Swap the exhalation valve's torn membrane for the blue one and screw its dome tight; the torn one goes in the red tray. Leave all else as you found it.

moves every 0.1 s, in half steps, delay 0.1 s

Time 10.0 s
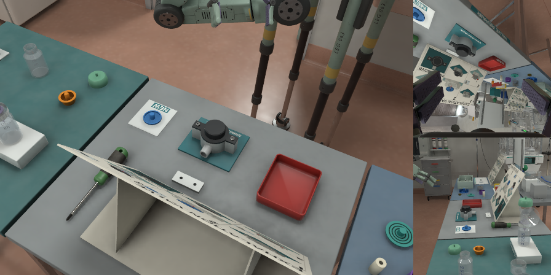C551 R527628443507568427597513521120e478661512

hold
R500496500
R500482500e500482500
R500466500e500466500
R500452500e500452500
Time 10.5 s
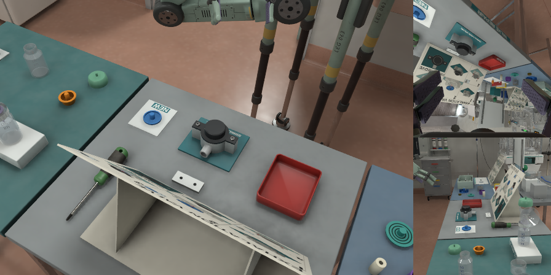C551 R527624443507568427597513521120e478657511

R500450500e498448501
R500452500e500452500
R500456500e500456500
R500458500e500458500
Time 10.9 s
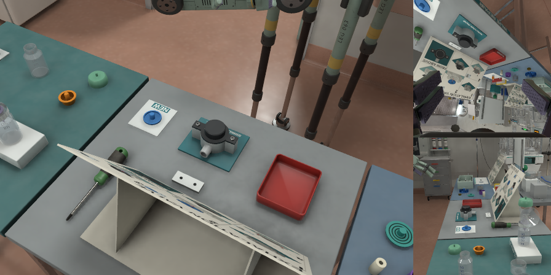C551 R527614443507568427597513521120e477646512

R500464500e500464500
R500466500e500468500
R500474500e503476501
R500486500
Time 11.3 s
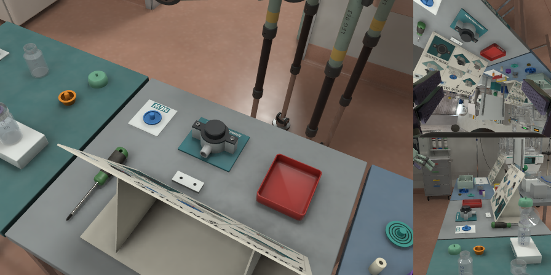C551 R527607443507568427597513521120e477639512

hold
hold
hold
hold
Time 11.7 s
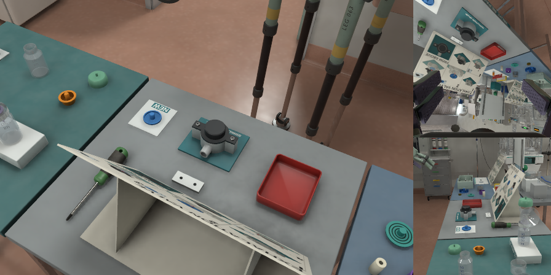C551 R527607443507568427597513521120e478639512

R491502494505492511460e501486509
R479508485512482523460e501470521
R466514474521470539460e499444538
R452520463529458552460e501414548
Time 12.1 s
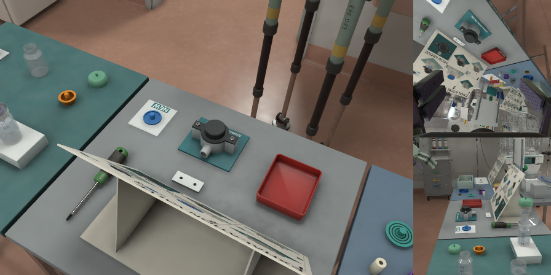C551 R523608439504575434590526535107e477633516

R442524458534448559460e508392544
R438526456535442558460e513386537
R434530453538438554460e516384523
R428534450538434552466e522382505
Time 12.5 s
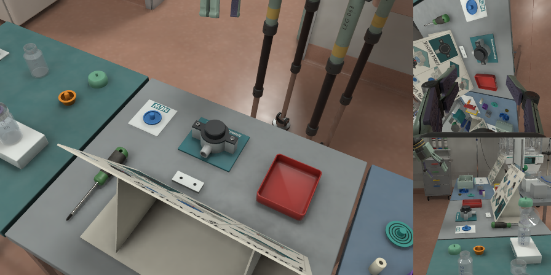C551 R512613431494588453557542571075e479616522

R426540447536432544500e513418478
R422546444532430537500e497468453
R425550442525432529500
R428554443520438525500
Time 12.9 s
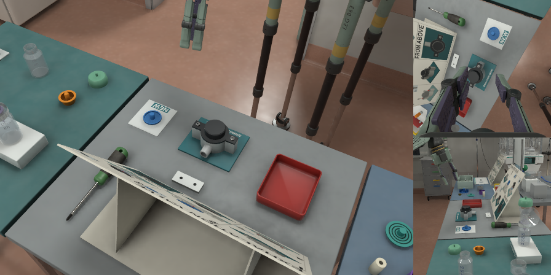C551 R496622419485595472502529596046e481599518

R431558444514442519500
R431562444509444515500
R431564444507444512500
R432562445505446511500
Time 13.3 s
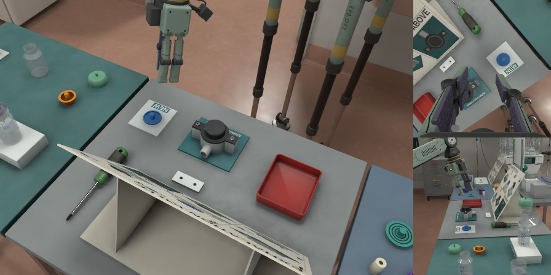C551 R479637406485596476454515588046e477608506

R434562444503448512500
R432564445503448512500
R434562444502450511500
R435562443502452511500
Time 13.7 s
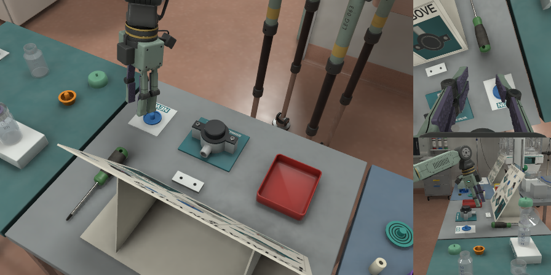C551 R465650395488596474424508564046e476615498

R445560444501464509500
R456554447500476507500
R471540457500488504500
R484528470499496503500
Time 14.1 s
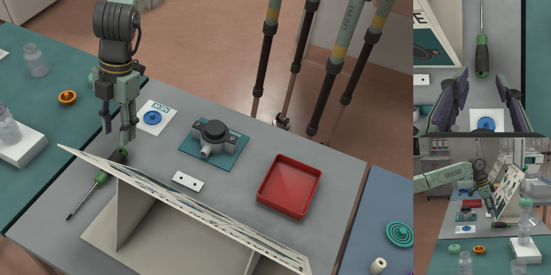C551 R455661384490596473412504548046e476620488

R494512483
hold
hold
hold
R498508497
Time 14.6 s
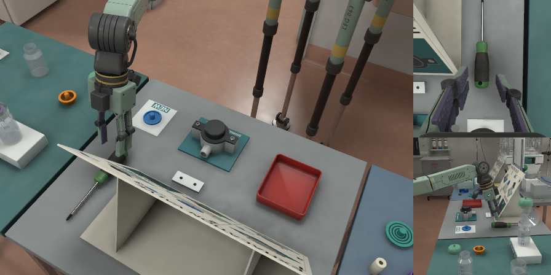C551 R454663382489595472412504548046e477621486

R498520492
R497532488
R494538487
R494538487
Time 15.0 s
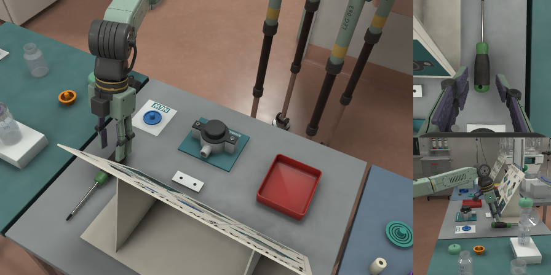C551 R454668380489596472412504548046e477624485

R495536489
R497530490
R498524492
R500512496
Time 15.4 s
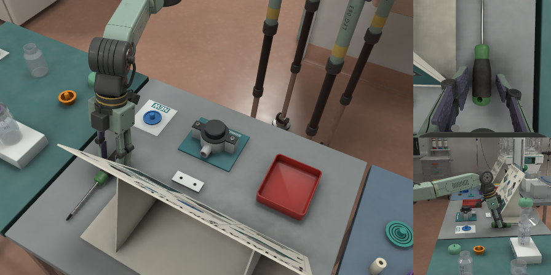C551 R453675378489596472412504548046e477627483

R500504500
hold
R500500500500500500482
hold
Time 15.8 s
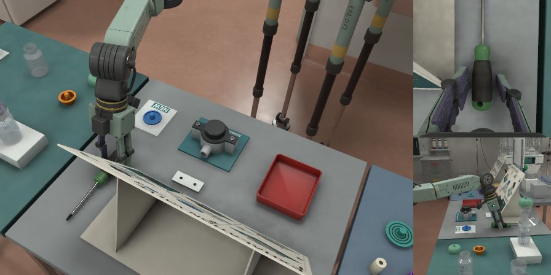C551 R453676378489595472412504548046e477627483

hold
hold
hold
hold
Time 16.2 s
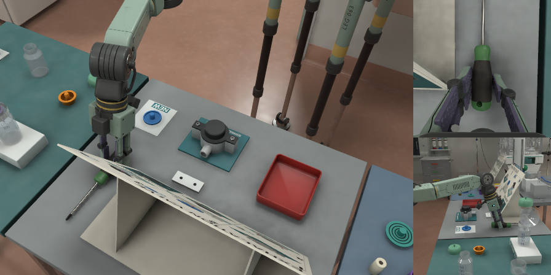C551 R453676378489595472412504548033e477627483

hold
R500500500500500500493
R500500500500500500504
hold
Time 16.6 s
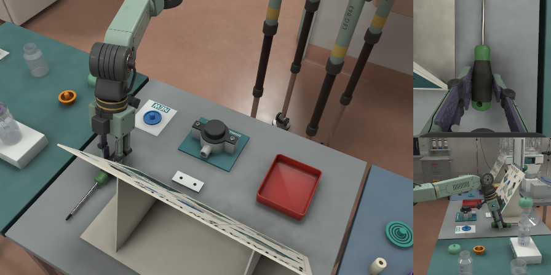C551 R453676378489595472412504548033e477627483

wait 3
R500486500
R501470502
R503454510e495486508
R511446522499502498500
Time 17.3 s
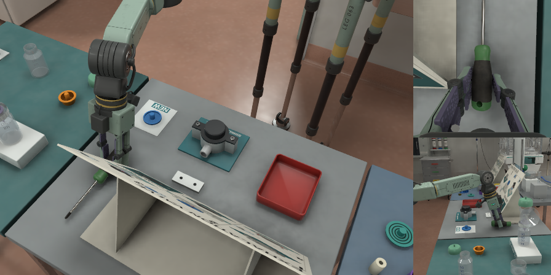C551 R453672378489596472412504548033e477625483

R526456550499504498500
R541470576501506497500
R548480590500506496500
R549484592500506493500
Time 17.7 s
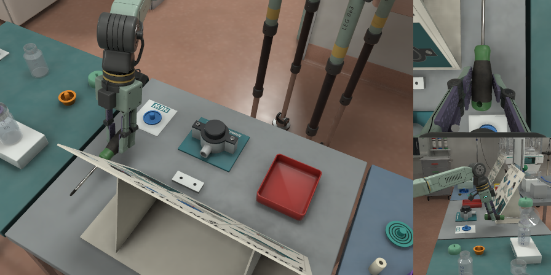C551 R459664390489595472414505551033e476623498

R550486591500508493500
R552484590501508495500e507506580
R554478585502510492500
R557470566501512490500
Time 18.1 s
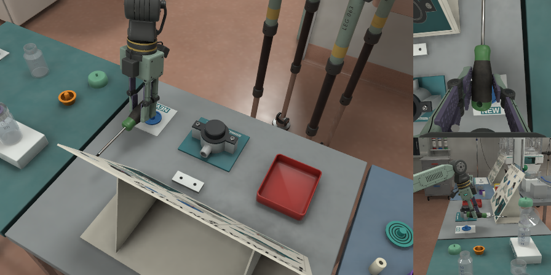C551 R470660410490596472417508556033e477623516

R560454527502518487500
R564440487502524485500
R568436461503528482500
R571438452503532482500
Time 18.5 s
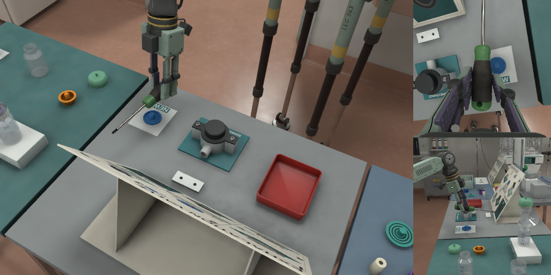C551 R483649413496596474428515568033e477616513

R576450447502536480500
R580462442504538479500
R582474439503540477500
R585480439504544476500
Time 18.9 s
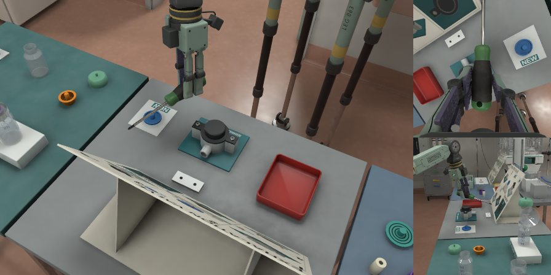C551 R500639402503597477452521585033e477608497

R586484441505544478500
R587484438507544477500
R585484439508544479500
R585484439508544479500
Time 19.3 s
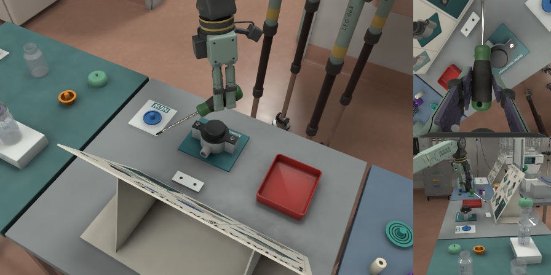C551 R518636389512597480486522597033e480602480

R587484438509544480500
R587484438511544479500
R586484441513542478500
R584486442511542479500
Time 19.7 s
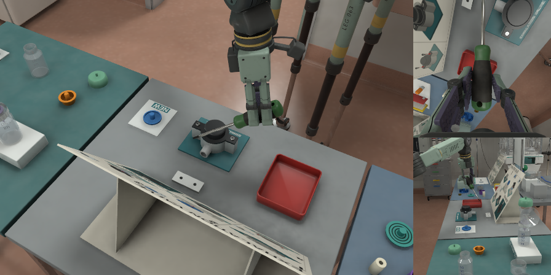C551 R536633376521596483520513597033e488597463

R579500445510538482500
R565520453511532487500
R542546470506520491500
R521564485
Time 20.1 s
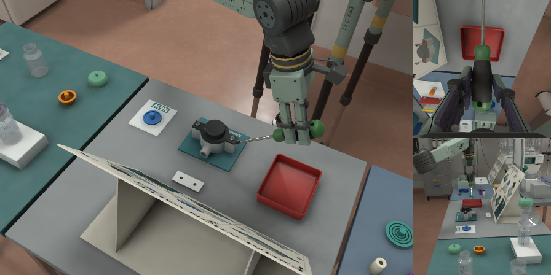C551 R552635365528595485545501589033e494597451

R507560496499502498500
R502540499
R500518500
hold
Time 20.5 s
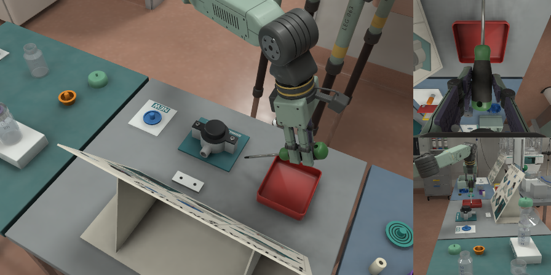C551 R554646364529594485547500588033e493602451

R498500501
hold
R500502500
R498512501
R495524503
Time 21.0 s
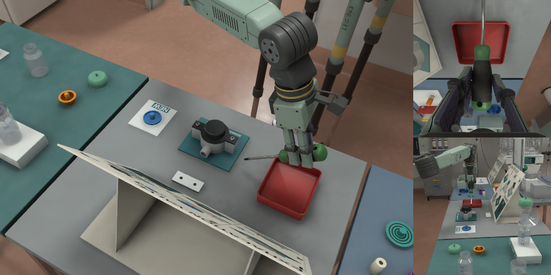C551 R554647364529595485547500588033e493602451

R490534506
R488540507
R488534507
R485522507
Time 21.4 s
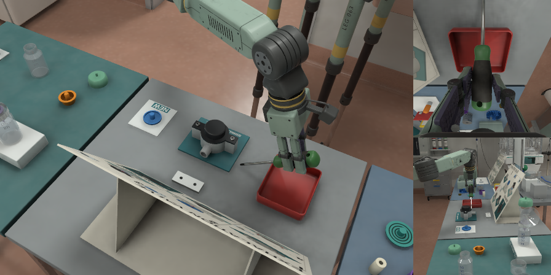C551 R552654365529595484547500588033e491606453

R485510509
R485504509
R490502506
hold
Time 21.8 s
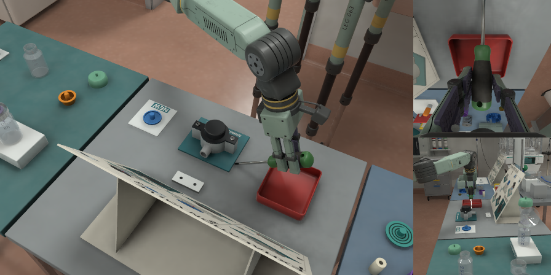C551 R550655366529594484547501588033e489607455

hold
R485496507505500504500
R476486510507500508500
R464474515508502514500
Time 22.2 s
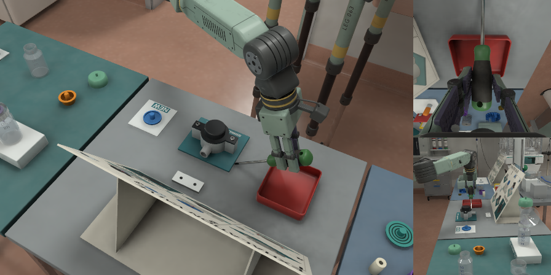C551 R548653367529595485547499588033e489606456

R455466522509500518500
R448466527510500520500
R444470527510500520500
R443478525508498521500
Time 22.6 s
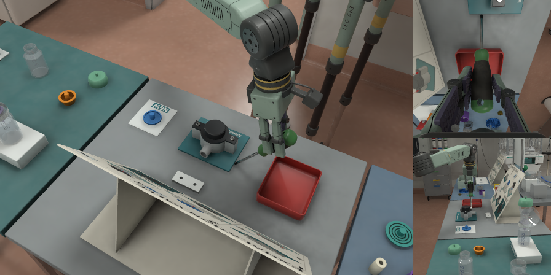C551 R539645372518598492548499588033e490597458

R439482527508498521500
R439488527508500521500
R442494528508500521500
R451498523506500517500
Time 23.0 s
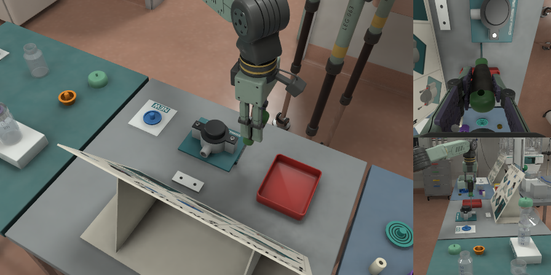C551 R528641378506600498547499588032e490592462

R464502517506498513500
R477504509
hold
hold
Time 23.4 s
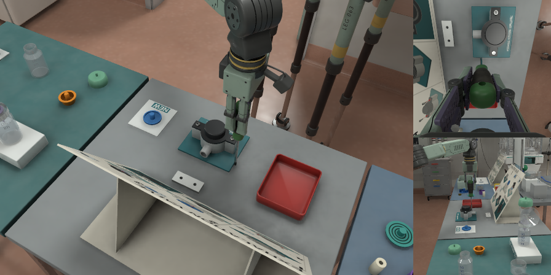C551 R523641380501600500547499588031e490591464

hold
R499492498499514503490
R499478498501530502500
R502454499503550501500
R504438500503568501500e515474491
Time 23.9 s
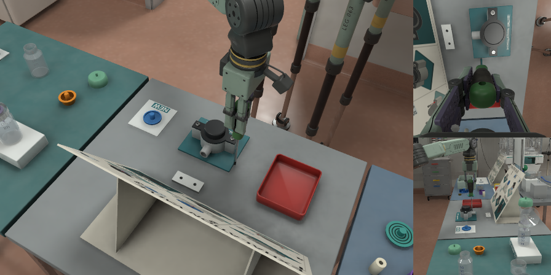C551 R523638380500600501559499581031e492587464

R503432501503586501500e513478494
R502438503503600501500e511482495
R499458510501606502500e504486507
R498482515500606500500e497488518
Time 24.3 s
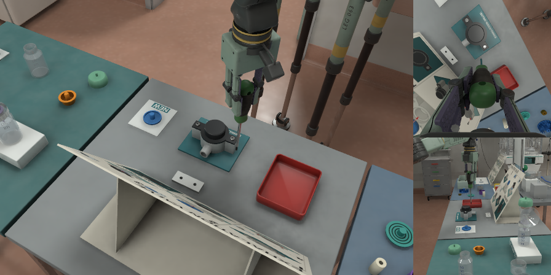C551 R523624381501600502596499526031e494583463

R496496521500606500500e490498522
R495498522500608500500e486508523
R495500522500606500500e487506524
R495500522500606500500e488506523
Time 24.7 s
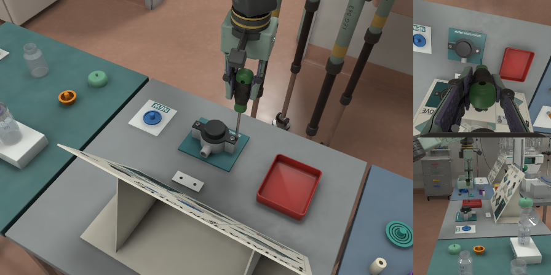C551 R522623385501600500587499450031e491583468

R496500521502606499500e490502522
R494502520501608497500e490502522
R496504516501608497500e492502521
R497508511500604500500e491508512
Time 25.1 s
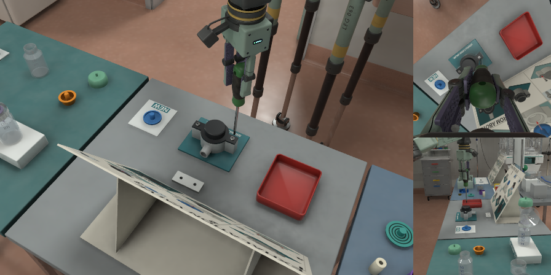C551 R521623390502600499525498403031e489583473

R499512505500594500500e494508506
R499514503502578499500e500496507
R500510500502558499500e504490507
R502504499500536500500e503490505
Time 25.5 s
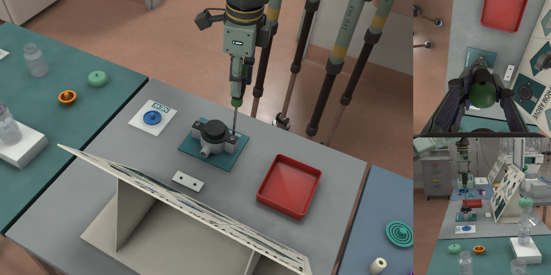C551 R521626391501600498462499408031e489583474

R500504500500520500500
hold
hold
hold
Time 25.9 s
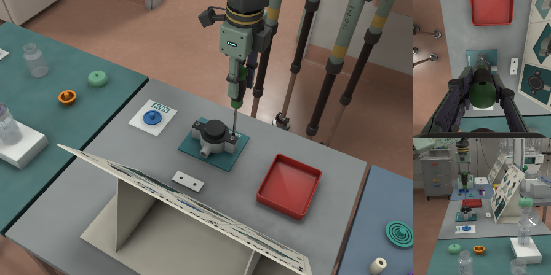C551 R521627391501600498450499413031e489582475

R500508500
R499518498498492501500
R497516499498456501500
R499506498500422500500
R499504498500440500500
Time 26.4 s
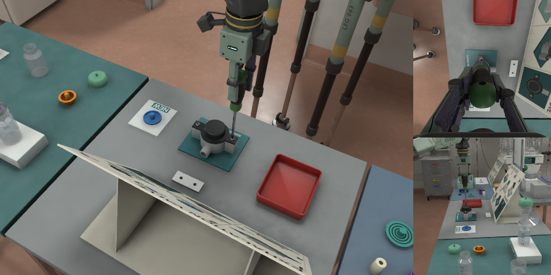C551 R521629391501600498470498405031e488586474

R500504500500476500500
hold
hold
R499504498500454500500
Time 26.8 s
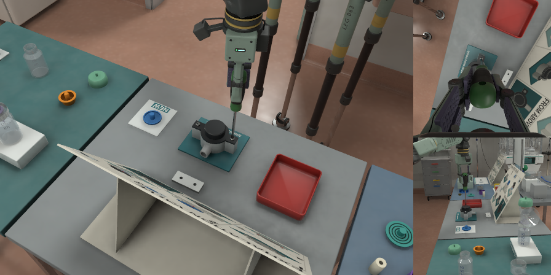C551 R521629390501600498488498401031e487587474

R499504498500408500500
R500504500500388500500e489544481
R500504500500386500500e492536484
R500504500500388500500e500508493
